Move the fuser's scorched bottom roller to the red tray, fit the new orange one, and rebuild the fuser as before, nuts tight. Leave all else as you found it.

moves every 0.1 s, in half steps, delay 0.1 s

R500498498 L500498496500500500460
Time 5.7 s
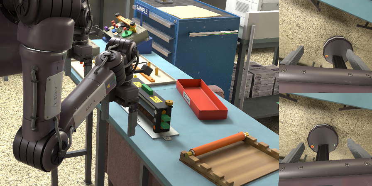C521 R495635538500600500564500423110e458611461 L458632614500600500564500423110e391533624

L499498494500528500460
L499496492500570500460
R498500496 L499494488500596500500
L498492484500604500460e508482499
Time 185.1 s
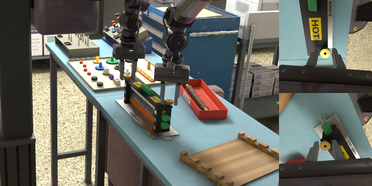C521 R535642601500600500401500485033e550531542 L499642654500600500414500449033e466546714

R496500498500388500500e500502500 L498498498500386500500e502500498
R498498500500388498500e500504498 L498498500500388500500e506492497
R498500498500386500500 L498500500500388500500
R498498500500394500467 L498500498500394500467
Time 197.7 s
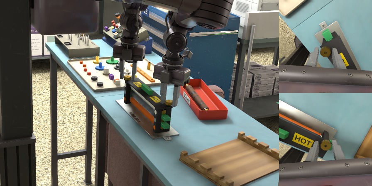C521 R535643601500600500594500465033e549545535 L499643654500600500600500501033e472535711

R498498498500388500500 L498498500500386498500e491516505
R498500498500388500500 L498498500500388500500
R498498500500386498500e505476515 L498498498500388500500
R496498500500386500500 L496500498500386500500
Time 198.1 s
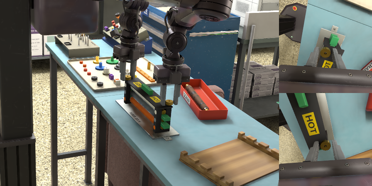C521 R535643601500600500588500548033e550541537 L499643654500600499565500576033e469539713

R498498500498388500500 L498500500500386500500
R498500500500388498500 L498500500500388500500
R498500500500388500500e505476515 L498498500500388500500
R498498498500388500500 L498498498500386500500
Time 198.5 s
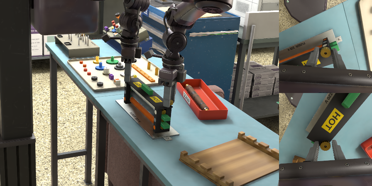C521 R535643601500600500521500598033e550536539 L499643654500600499484501599033e467544714

R498498498500386500500 L498500498502386500500e500514498
R496500498500386500500 L498500498500386500500
R498498500500388500500 L498498500500388500500
R498498500500388498500e499492506 L496498500500388500500e500500500
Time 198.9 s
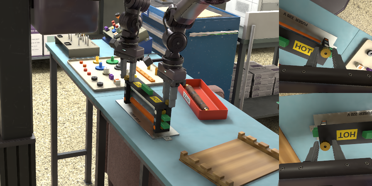C521 R535643601500600500439500580033e550531542 L499643654500600500414500552033e465548714

R498498500500388498500 L498500500500386500500e506490499
R498498498500388500500e500502500 L498500498500386500500
R500498498500388500500 L498498498500388500500e504496498
R498500498500386500500e500508498 L498498498500386500500
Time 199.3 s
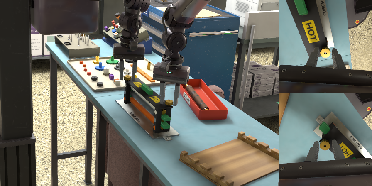C521 R535643601500600500400500507033e550531543 L499643654500600500405500469033e466547714

R498498500500386500500 L500498498500386500500
R498500498500388500500e500504500 L498500500500388500500e502502498
R498498500500386500500 L496500500500386500500e506490499
R498500500500386500500e501488512 L498498500498386500500
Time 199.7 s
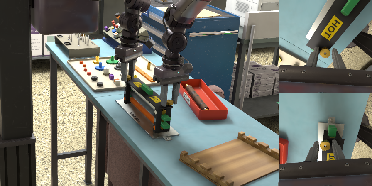C521 R535643601500600500430500428033e550530543 L499643655500600500462500408033e466547714

R498498500500396498467 L498498498498396500467
R496500498500436500500 L498500500500434500500
R498500498500478500500
R500498500
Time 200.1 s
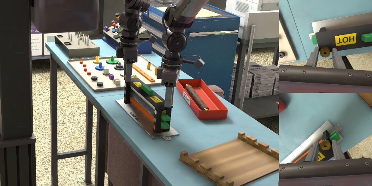C521 R535643601500600500484500401031e550528544 L499643654500600500522500403033e464549714

hold
hold
hold
hold
R498498500500544500500 L498498498500544500500
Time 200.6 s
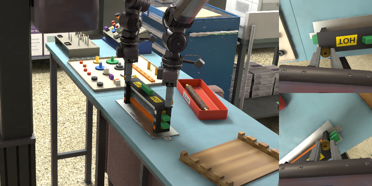C521 R535643601500600500484500401023e550528544 L499643655500600500522500402023e464549714

R498498500500590500500 L498498498500590500500
R498498498500608500500 L498498498500608500500e510482497
R498498498500608500500 L498498498500608500500
R498498498500608500500 L498498498500608500500
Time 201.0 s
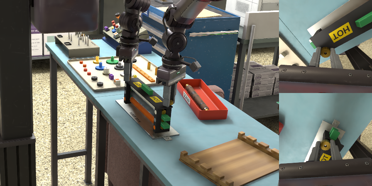C521 R535643601500600500428500431023e550533541 L499643655500600500459500409023e466546714

R498498498500608500500 L498498498500608500500e513480495
R498498498500608500500 L498498498500608500500
R496498498502606500500e499514488 L498498498500606500500
R496498498502606500500 L498498498500606500500e513478495
